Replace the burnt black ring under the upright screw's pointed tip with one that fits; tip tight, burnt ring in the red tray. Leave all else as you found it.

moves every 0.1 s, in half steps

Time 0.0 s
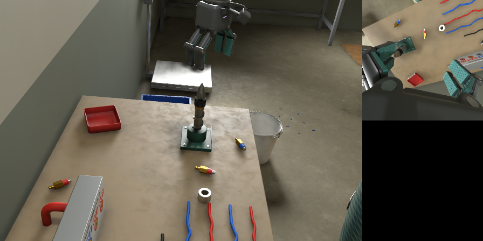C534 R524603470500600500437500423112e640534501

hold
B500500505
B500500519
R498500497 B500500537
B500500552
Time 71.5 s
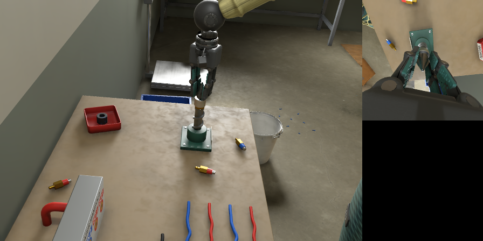C534 R525644504500600500411500545030e631529501

R501500496500480500500e504510524
R500500500500464500500
R499500502500436500500
R500500500500410500500e511538580
R500500500500400500500
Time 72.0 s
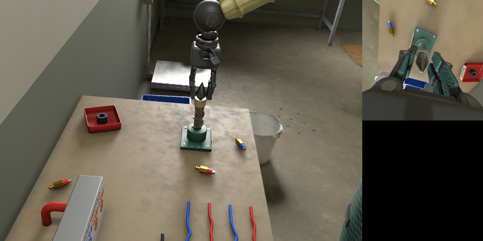C534 R525644504500600500400500490038e633535513

R500500502500398500500e510550584
R500500500500396500500
R500500498500398500500e503552571
R500500500500398500500
R500500500500398500500e501552562
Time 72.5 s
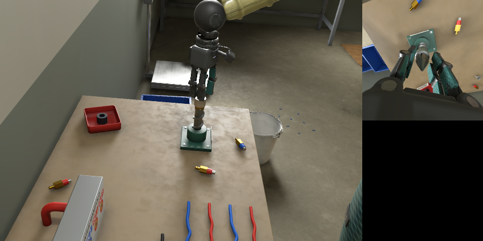C534 R525644504500600500452500413038e635548533

R500500500500396500500
R500502500500396500500e496552550
R500500498500398500500
R500500498500398500500e496548542
R500500500500398500500
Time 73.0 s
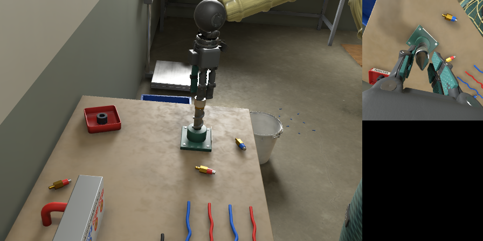C534 R525644504500600500545500411038e634561547

R500500500500398500500e495546536
R500500500500396502500
R500500498500396502500e493542531
R500500500500398500500
R498500500500396500500e492538525
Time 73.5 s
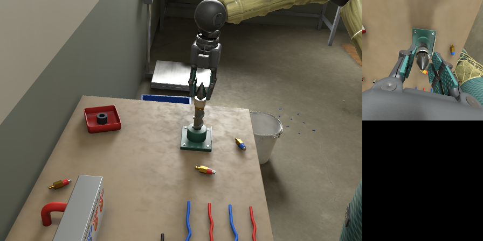C534 R525644504500600500599500487038e633573555

R500500500500398500500
R500500498502398500500e493536520
R500500498502396500500
R500500500500398500500
R500498500500398500500e494532518
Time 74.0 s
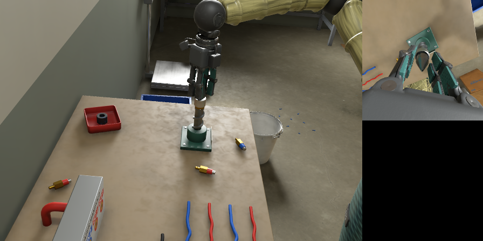C534 R525644505500600500567500574038e631582561

R500500498500404500500
R498502499500438500500
R500500500
hold
R501498498500500500462
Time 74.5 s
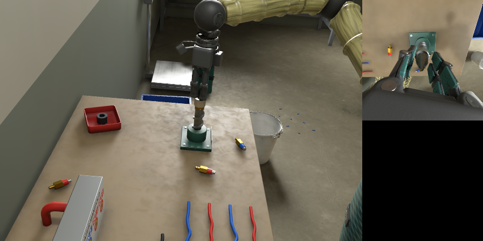C534 R525644505500600500536500593038e630586563

hold
hold
hold
R500500500500508500500
R500500500500546500500
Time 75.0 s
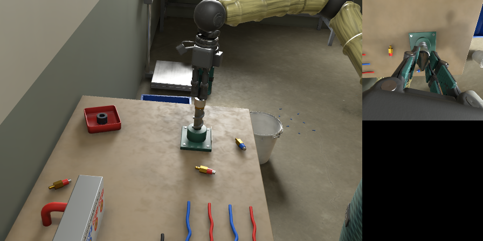C534 R525644504500600500541500591025e630585562

R500500500500586500500e508480490
R500500500500604500500
R500500500500606500500e509470485
R500500500500606500500
R500500500500606500500e508466482
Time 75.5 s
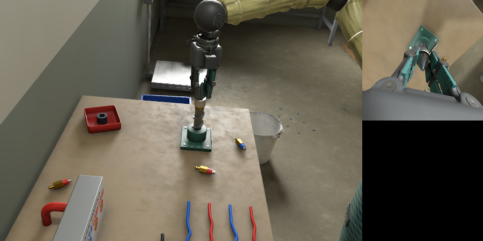C534 R525644504500600500598500518025e632578558

R500500500500608500500
R500500498500606500500e507464478
R500500498500606500500
R500500498500608500500e507460471
R500500498500606500500
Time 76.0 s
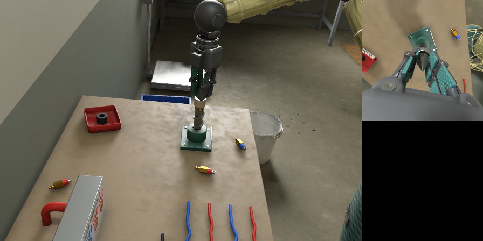C534 R525644504500600500567500426025e634567552

R500500498500606500500e506456466
R500500498500606500500
R500500498500608500500e502454460
R500500498500608500500
R500500498500606500500e500452451
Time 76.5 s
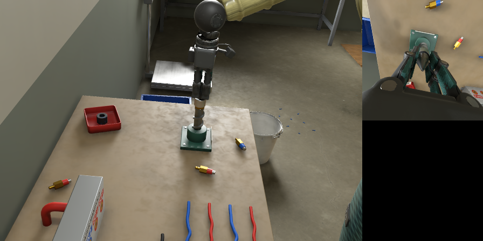C534 R525644504500600501474501403025e635555541

R500500498500606500500
R499500496498606500500e498450441
R499500496500606500500
R499500496500608500500e495450429
R499500496500606500500
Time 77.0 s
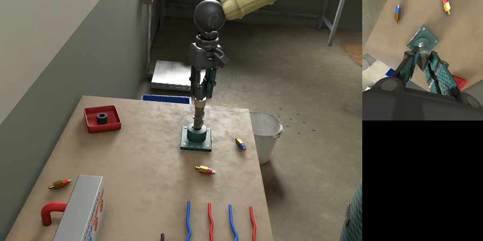C534 R525644504500600500405500470025e634541524

R499500496498606500500e489454420
R499500496498608500500
R499500496500600500500e486460419
R499500496500562500500
hold
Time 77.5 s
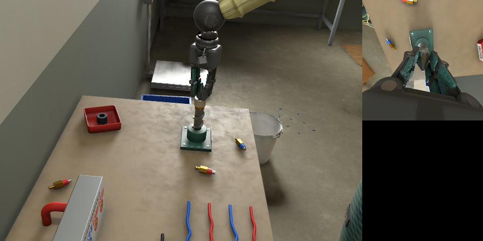C534 R525644504500600500411500546025e631530504

hold
hold
R499500496500496500513
R499500496500492500500
R500500498500480500500
R500500500500464500500
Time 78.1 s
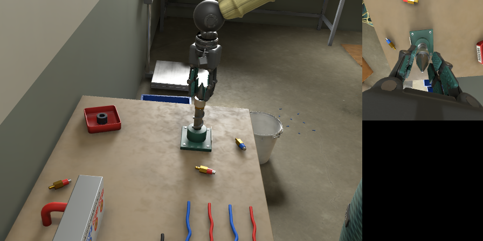C534 R525644504500600500408500540038e631531505

R500500502500436500500e510528557
R500500500500410500500
R500500500500400500500e511546586
R500500500500398500500
R500500500500398500500e506552575
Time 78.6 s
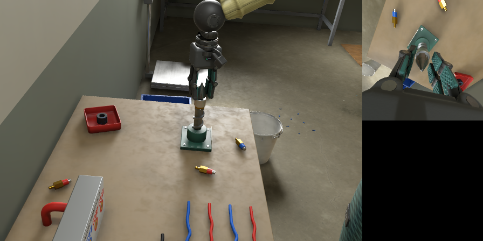C534 R525644504500600500407500462038e634541524

R500500500500398500500
R500500500500398500500e502552565
R500500498500396500500
R500500500500396500500e499552554
R500500500500396500500
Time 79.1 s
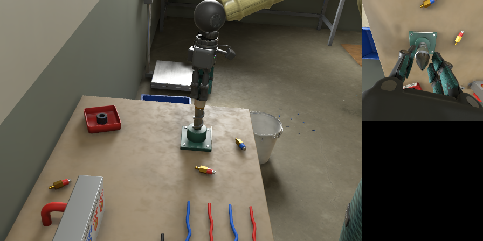C534 R525644504500600500479500402038e635555541

R500500500500398500500e497550544
R500500498500398500500
R500500498500398500500e495546538
R500500500500396500500
R500502502500398500500e494542532
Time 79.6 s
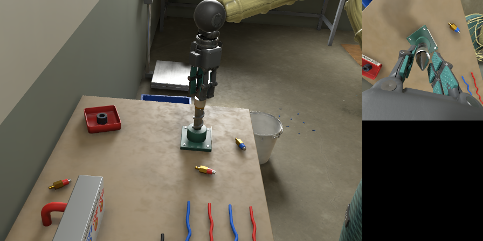C534 R525644504500600500569500428038e634567551

R500500500500398502500
R500500498500396502500e494540526
R500500498502398500500
R500500500500398500500e491538521
R500500500500396500500
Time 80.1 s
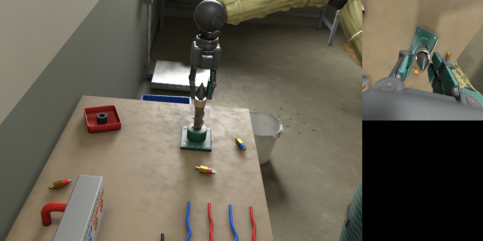C534 R525644504500600500599500516038e632577558

R500500500500396500500e493536520
R500500498500398500500
R500500498500398500500
R500500500500404500500e493528514
R500500500500440500500
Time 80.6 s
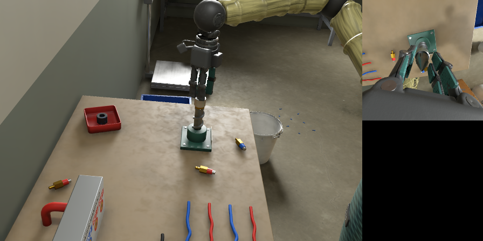C534 R525644505500600499545501589038e630585562

R500500500500478500500
hold
R500498498500500500462
R500500498
hold
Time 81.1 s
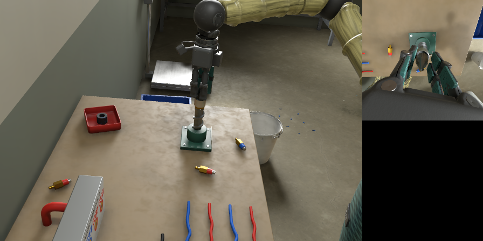C534 R524644505500600499535501594027e630586563

hold
R498500500500508500500
R498500500500546500500
R498500500500586500500e508478490
R500500500500604500500
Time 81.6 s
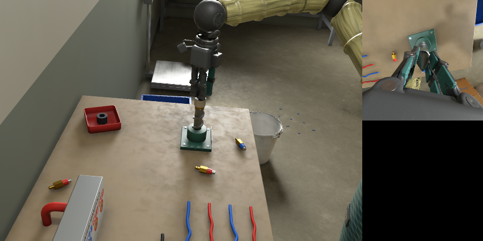C534 R525644504500600499564501577025e631584562

R500500500500606500500e508470484
R500500500502608500500
R498500500500608500500e506466482
R498500500500608500500
R498500500500606500500e504464476
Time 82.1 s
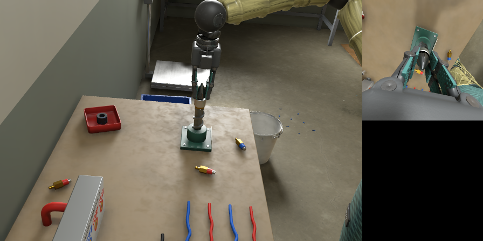C534 R525644504499600500599501488025e633574557

R498500500500606500500
R498500500500606498500e503462472
R498500499500606498500
R498500499500606500500e504456466
R500500498500606500500
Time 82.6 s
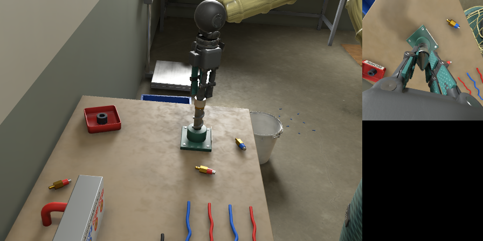C534 R525644504500600501544501410025e634564549

R500500498500606500500e502454460
R500500498500606500500
R500500498498606500500e501452452
R500500498500606500500
R500500498500606500500e499452445
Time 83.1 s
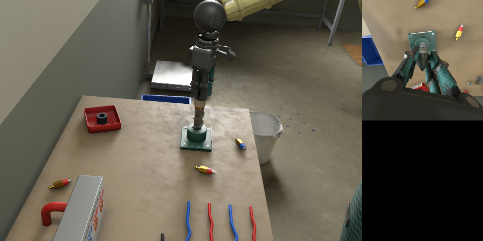C534 R525644504500600501448500414025e635550536

R500500498500606500500
R500502498500604500500e494452434
R500502498500596500500
R500502498500586500500e493460438
R500502498500574500500
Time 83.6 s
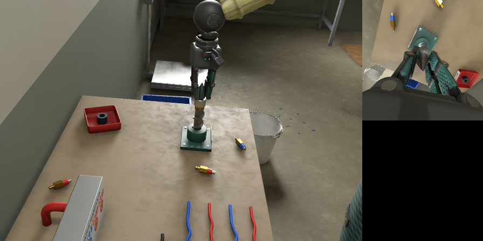C534 R525644504500600500401500489025e634538519

R500502498500562500500
R500502498500548500500e495480462
R499500496500536500500
R499500496500522500500
hold
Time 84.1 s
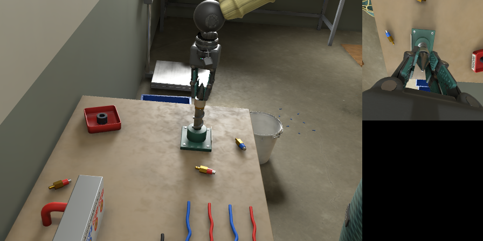C534 R525644504500600500404500527025e632533510

hold
R500500498500500500500
hold
hold
hold
R500500498500500500500
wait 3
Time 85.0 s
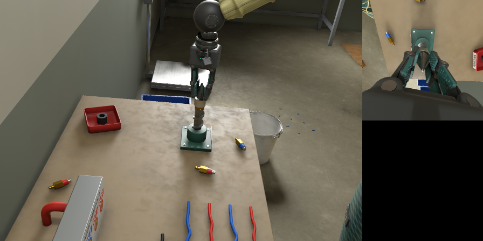C534 R525644504500600500404500529025e632533510

R500500498500500500521
hold
hold
hold
hold
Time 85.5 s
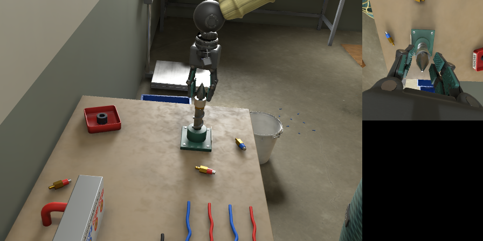C534 R525644504500600500404500529046e632533510

R500482500
R500456498500496500500
R502430493500492500500e527492500
R502414491500490500500e531492501
R504416476500488500500e529490491
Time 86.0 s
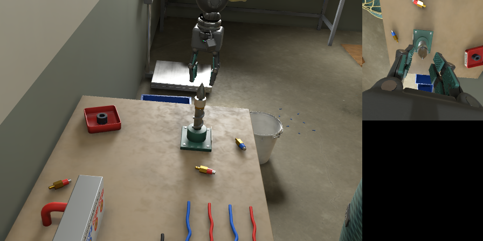C534 R525628503500600500403500523046e638531509

R508430449500486498540e522486480
R512448423500482500540e516484473
R513466410500480500540e512486474
R513480419500482498530
R510486434500484498500
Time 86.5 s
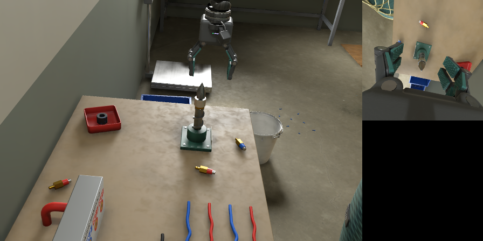C534 R528617483501600501400501507090e642527502

R506494457498490500500
R503498481498496500500
hold
hold
hold
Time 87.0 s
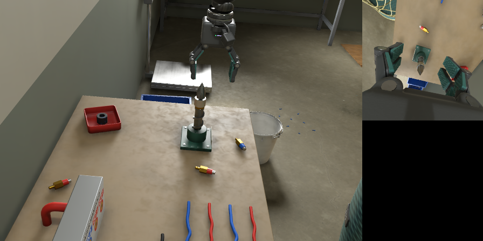C534 R529617479501600500400501504090e642526501

hold
hold
hold
hold
hold
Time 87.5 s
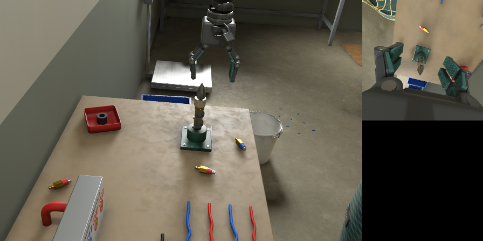C534 R529617479500600500400501504090e642526501

hold
hold
hold
hold
hold
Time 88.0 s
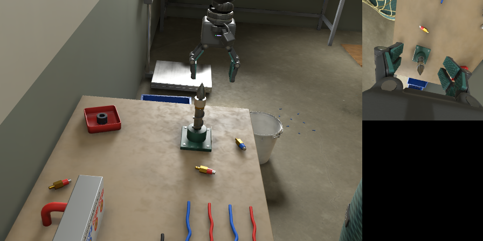C534 R529617479500600500400501504090e642526501

done
